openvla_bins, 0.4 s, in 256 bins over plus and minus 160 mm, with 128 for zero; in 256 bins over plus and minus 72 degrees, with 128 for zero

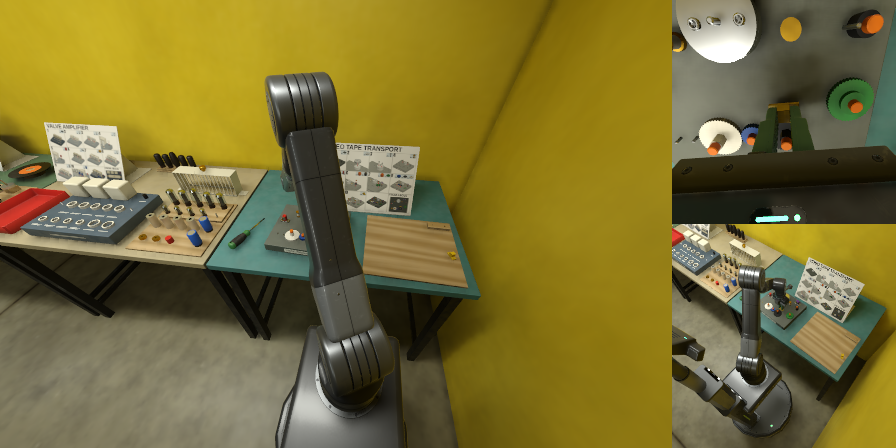R -77 11 878, 0 73 69, 98 13 -14, 13. Base. Head 8 43. Camera 1527, 0 -72 -69

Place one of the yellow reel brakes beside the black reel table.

128 133 134 128 128 128 0 128 128 128 128 128
